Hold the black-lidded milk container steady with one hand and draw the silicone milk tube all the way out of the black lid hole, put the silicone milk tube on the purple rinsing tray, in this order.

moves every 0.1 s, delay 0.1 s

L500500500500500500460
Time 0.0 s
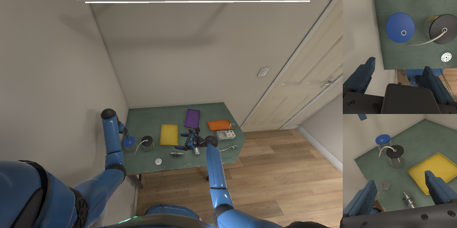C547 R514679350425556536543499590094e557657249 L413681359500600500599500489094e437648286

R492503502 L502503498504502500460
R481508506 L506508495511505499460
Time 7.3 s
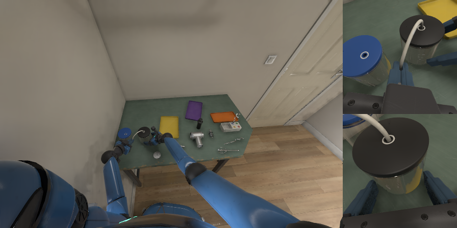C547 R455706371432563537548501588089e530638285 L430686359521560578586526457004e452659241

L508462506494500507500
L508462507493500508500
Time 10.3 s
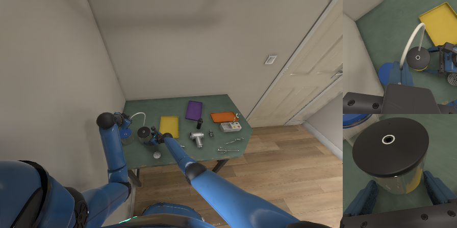C547 R455706371432563537548501588089e530638284 L436642364506576565579536451004e444655272

L484497514496498502500
L477501519493498503500
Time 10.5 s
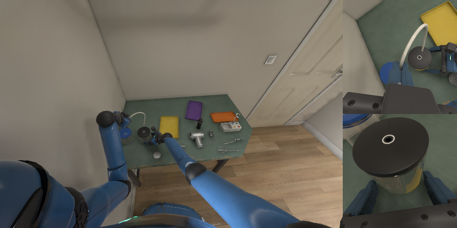C547 R455706371432563537548501588094e530638285 L432641369503579561579535450004e443653277

R501498499 L473507522491497504500
R510492494 L472510523490496504500
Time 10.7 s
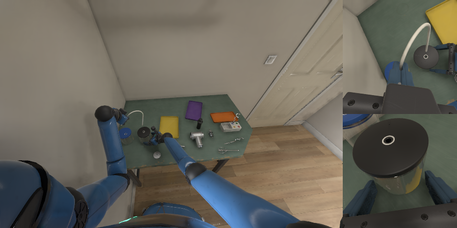C547 R455706371432563537548501588094e530638284 L427643372501582557579534450004e441650283

R521483488 L472511523489495505500
R530476482 L472511522488495505500
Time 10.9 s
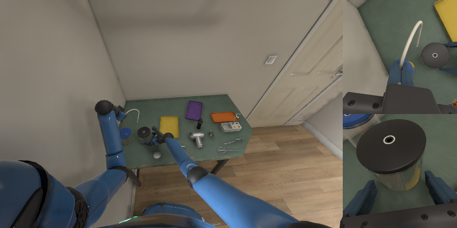C547 R461701367432563537548501588094e535644278 L419646379495588547580532450004e439646290

R536472478 L473510522488495505500
R539473475 L472511522488495506500
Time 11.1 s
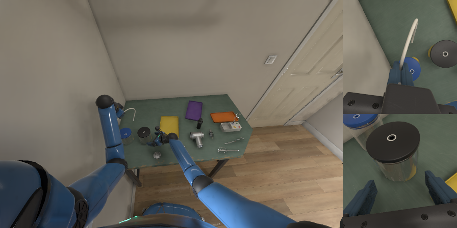C547 R467696364432563537548501587094e541649270 L414648383491591540581530449004e436642297

R539475475 L472512522488495506500
R539476475500499500500 L471512522488495506500
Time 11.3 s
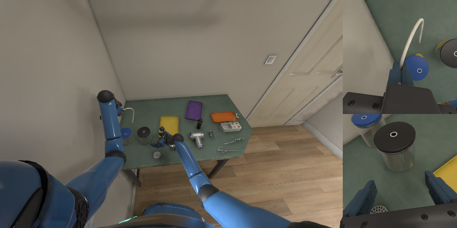C547 R476691358432563538549500587094e546653262 L408651388486594531581529450004e434636303

R539476474 L472513522489495505500
R540477473 L473512523490495504500
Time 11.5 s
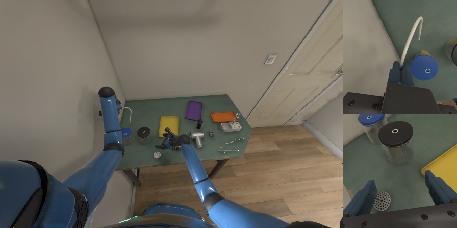C547 R485685352432563537548500588094e550656255 L402654392481596521582527450004e432630309

R540478473 L474511522492496504500
R540479473 L478509518494498504500
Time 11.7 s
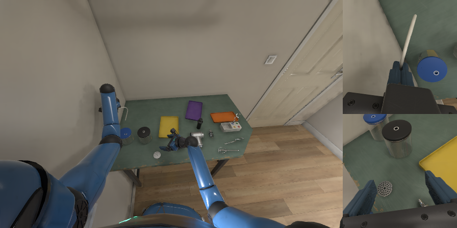C547 R494680347432563537548500588094e553657248 L396656397478597514583526451004e430622315

R539480473 L484507513496499503500
R532483477 L491503507
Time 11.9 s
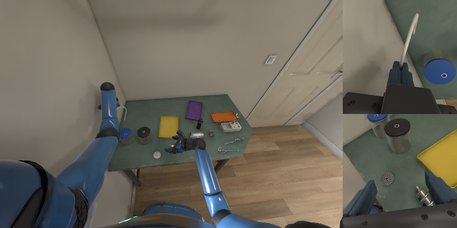C547 R503676341432563537548500588094e556658242 L392658400476597510583526451004e428616319

R524487484
R512493491 L500500500
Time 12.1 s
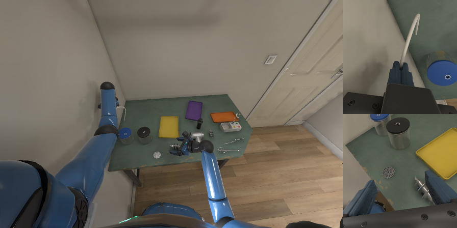C547 R508673337432563537548500588094e557659239 L391658401476596510583526451004e428615320

hold
R500500500
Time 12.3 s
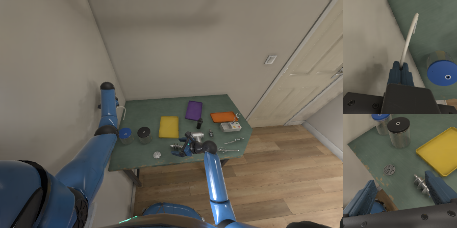C547 R509673336432563537548500588094e557659238 L391658401476596510583526451004e428615320

hold
hold
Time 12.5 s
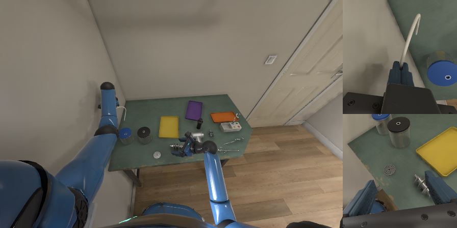C547 R509673336432563537548501588094e557659238 L391658401476596510583526451004e428615319

hold
B501499499
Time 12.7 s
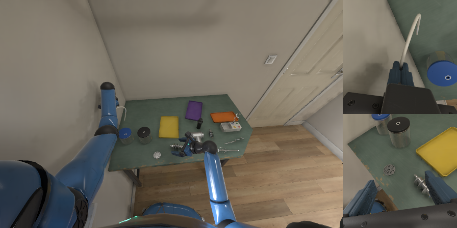C547 R509673336432563537548501588094e557659238 L391658401476596510583526451004e428615320

B504497497
B508493493
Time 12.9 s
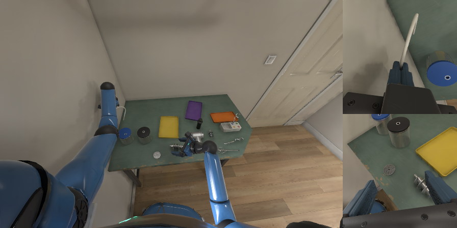C547 R510672337432563537548500588094e557659239 L392658401476596510583526451004e429615320

B512489489
B516485485
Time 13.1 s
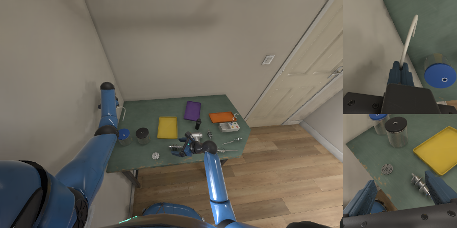C547 R510672337432563537548500588094e557659238 L392658401476597510583526451004e427615319

B520481482
B523478478
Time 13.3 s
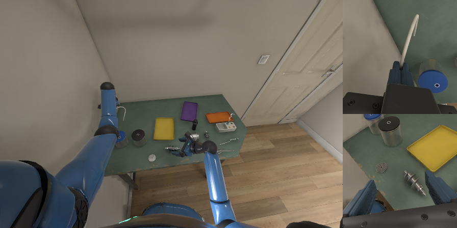C547 R510673336432563537548500588094e557659239 L392658401476597510583526451004e429615320

B525476476
B528474474
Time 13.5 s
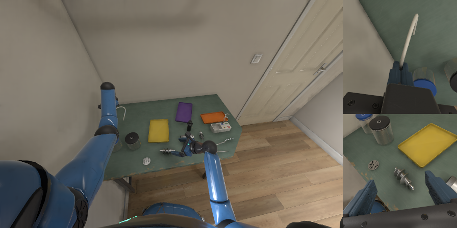C547 R509673336432563537548500588094e557659238 L391658401476596510583526451004e428615320

B530471472
B532469469
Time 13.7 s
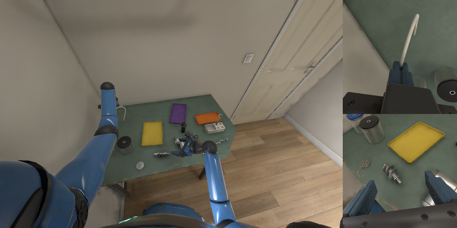C547 R510672336432563537548500588094e557659239 L392658401476597510583526451004e429615320

B533468468
B534468468
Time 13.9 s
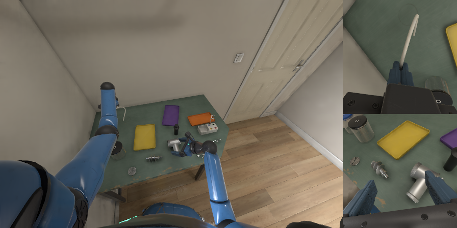C547 R509673336432563537548500588094e557659238 L391658401476596510583526451004e428615320

B534467468
B534467468
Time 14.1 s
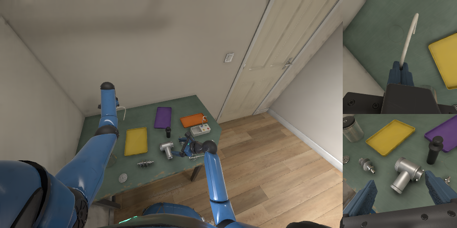C547 R509673336432563537548501588094e557659238 L391658401476596510583526451004e428615319

B533468469
B532470469
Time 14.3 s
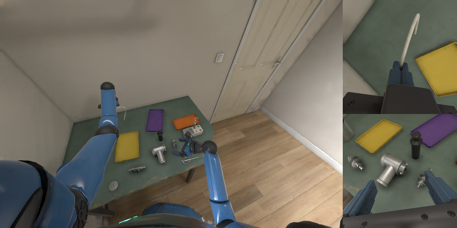C547 R509673336432563537548501588094e555659237 L391658401476596510583526451004e425615317

B530471471
B528473473
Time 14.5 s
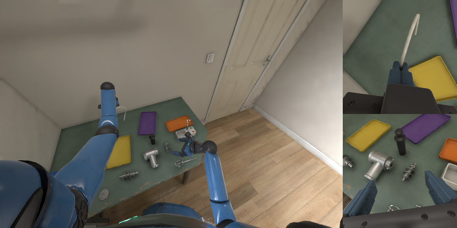C547 R509673336431563537548501588094e557659238 L391658401476596510583526451004e428615319

B526476476
B523479479
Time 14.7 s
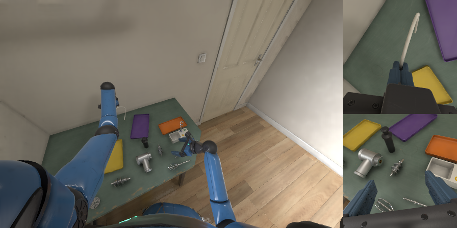C547 R509673336431563537548501588094e556659238 L391658401476596510583526451004e428615319

B519482482
B516485485
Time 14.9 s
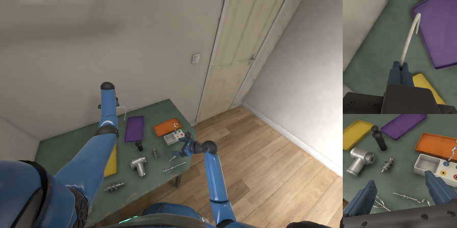C547 R509673336431563537548501588094e556659238 L391658401476596510583526451004e428615319

B512489488
R499499499 B508492492
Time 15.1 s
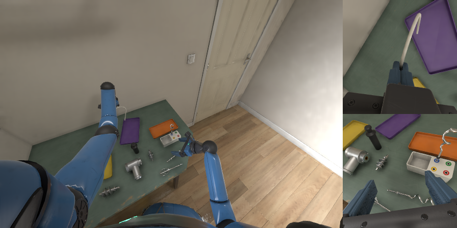C547 R509673336431563537548501588094e556659238 L391658401476596510583526451004e428615319

B504496496
hold
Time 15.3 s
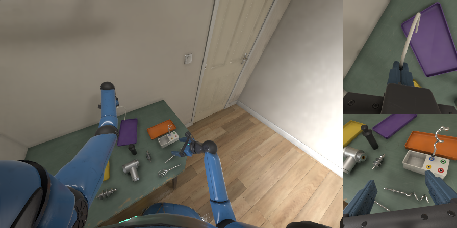C547 R509673336431563537548501588094e556659238 L391658401475596510583526451004e427615319

hold
hold
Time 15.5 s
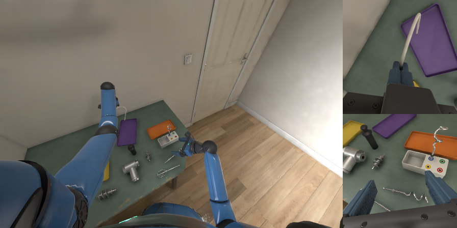C547 R509673336432563537548501588094e557659238 L391658401476596510583526451004e428615320

hold
hold
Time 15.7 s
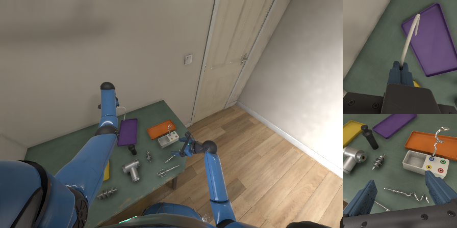C547 R509673336432563537548500588094e557659239 L391658401476596510583526451004e428615320

hold
hold
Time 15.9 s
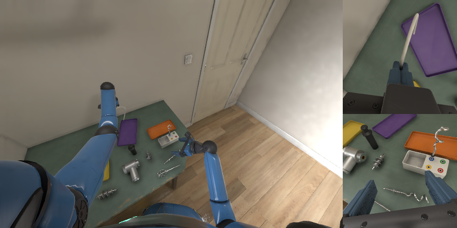C547 R509673336432563537548501588094e556659238 L391658401476596510583526451004e428615319

hold
hold
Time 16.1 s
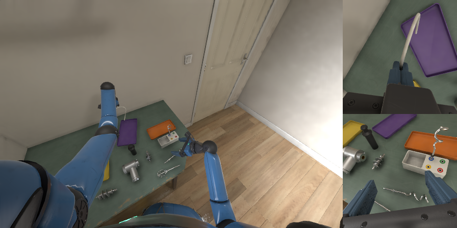C547 R509673336432563537548501588094e557659238 L391658401476596510583526451004e428615320

hold
hold
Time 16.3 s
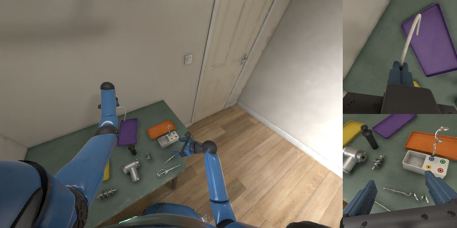C547 R509673336432563537548500588094e557659238 L391658401476596510583526451004e428615320

hold
hold
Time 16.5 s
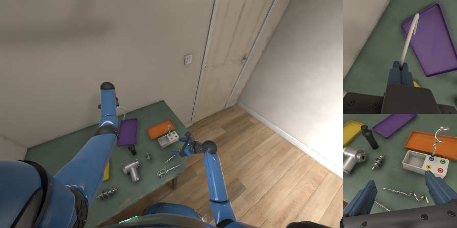C547 R509673336432563537548501588094e557659238 L391658401476596510583526451004e428615320

hold
hold
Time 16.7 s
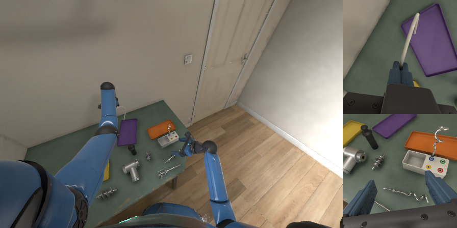C547 R509673336432563537548501588094e557659238 L391658401476596510583526451004e428615320

hold
hold
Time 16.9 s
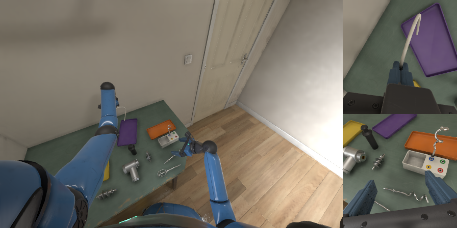C547 R509673336432563537548500588094e557659238 L391658401476596510583526451004e428615320

hold
hold
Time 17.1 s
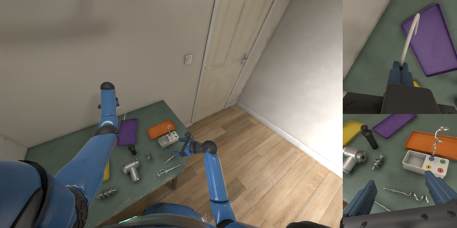C547 R509673336432563537548500588094e557659238 L391658401476596510583526451004e428615320

hold
L493509501
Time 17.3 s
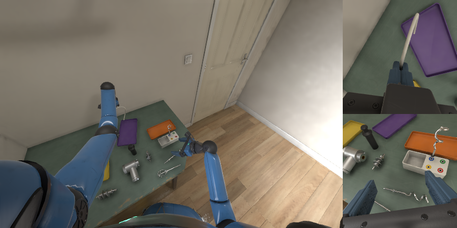C547 R509673336432563537548500588094e557659238 L391659401476596510583526451004e428615320

L487520502
L489530499
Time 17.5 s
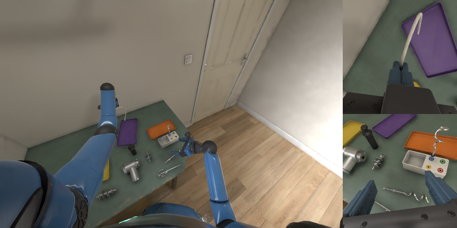C547 R509673336432563537548500588094e557659238 L388664402476597510583526451004e426614320

L496536495
L507533485
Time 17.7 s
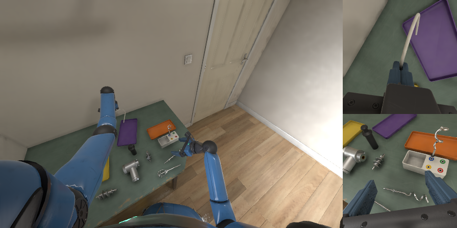C547 R509673336432563537548500588094e557659238 L388673400476597510583526451004e427616318

L517525475
L522522471
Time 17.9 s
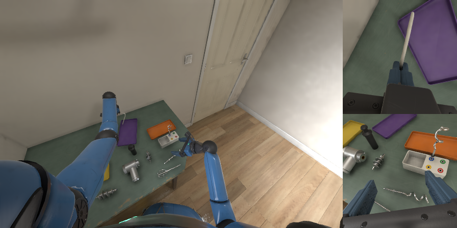C547 R509673336432563537548501588094e557659238 L391677395476596510583526451004e429625313

L522523472
L520526473
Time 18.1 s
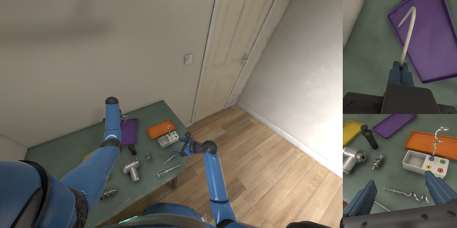C547 R509673336432563537548500588094e557659239 L396682389476596511583526451004e432633307

L518528475
L516529479
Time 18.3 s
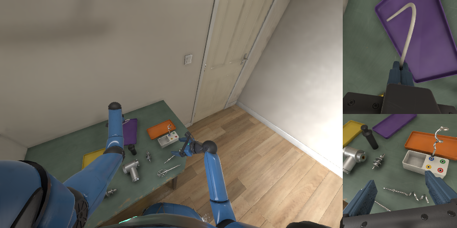C547 R509673336432563537548501588094e557659238 L401690382476596510583526451004e435639301

L514530482
L512528485
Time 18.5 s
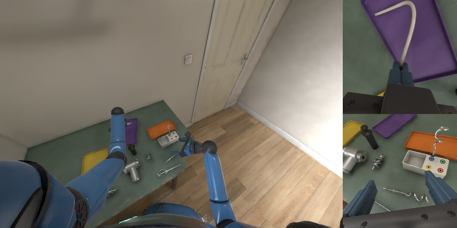C547 R509673336432563537548501588094e557659238 L404696379476596510583526451004e437642296

L510526487
L508524490
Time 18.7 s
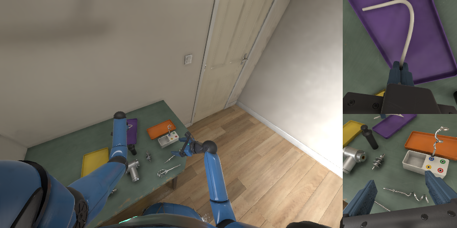C547 R509673336432563537548500588094e557659238 L405701377476596510583526451004e438644293

L506523492
L504518495
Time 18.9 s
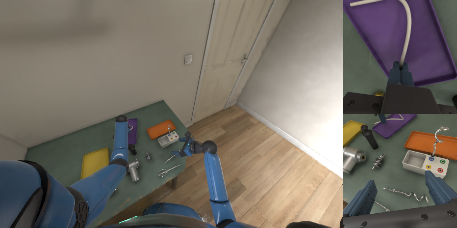C547 R509673336432563537548500588094e557659239 L407706375476596510583526451004e439646291

L502512496
L501506498
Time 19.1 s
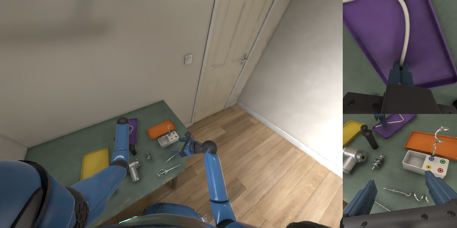C547 R509673336432563537548500588094e557659238 L407709374476596510583526451004e440646290

hold
hold
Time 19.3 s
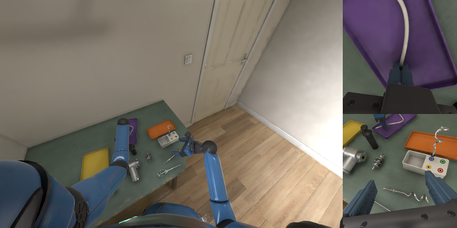C547 R509673336432563537548500588094e557659238 L407709374476596510583526451004e440646290

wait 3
L500499500
hold
L500499500
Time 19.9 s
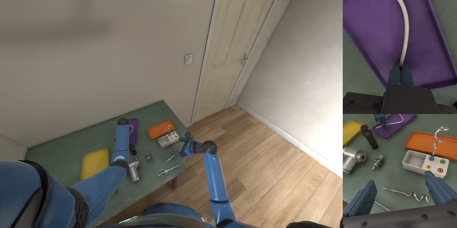C547 R509673336432563537548500588094e557659238 L407709374476596510583526451004e440646290

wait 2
L500500500500500500516
hold
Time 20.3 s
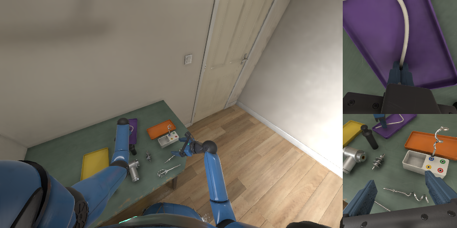C547 R509673336432563537548500588094e557659238 L407709374476596510583526451004e440646290

hold
hold
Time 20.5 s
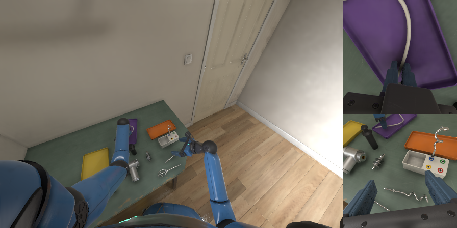C547 R509673336432563537548500588094e557659238 L407709374476596510583526451020e440646290

L500498499
L501491499
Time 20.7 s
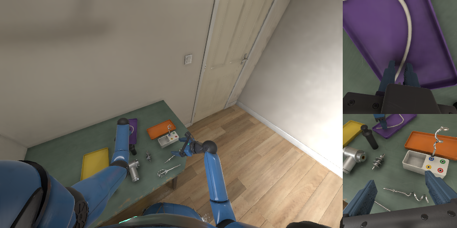C547 R509673336432563537548501588094e557659238 L407708374476596510583526451020e440646290

L503483498500500500530
L506470497
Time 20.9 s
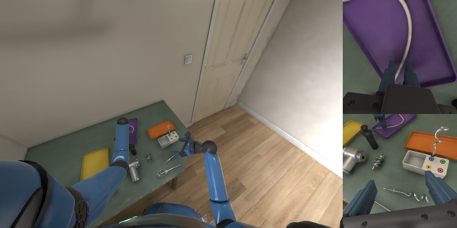C547 R509673336432563537548501588094e557659238 L408705374476596510583526451034e440647289

L507458497
L507451497
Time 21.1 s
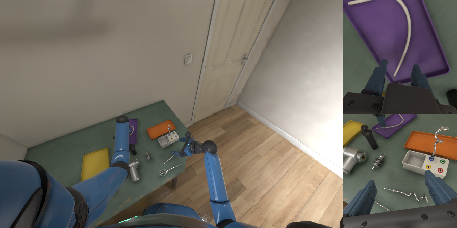C547 R509673336432563537548501588094e557659238 L409696373476596511583526451050e441647289

L507448497
L506448498
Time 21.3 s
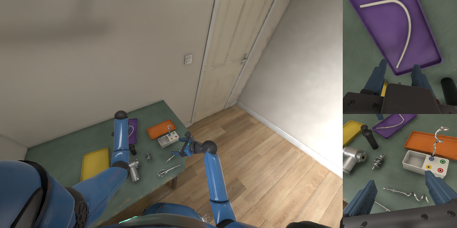C547 R509673336432563537548501588094e557659239 L411682372476596511583526451050e441647290

L504449498
L503457498
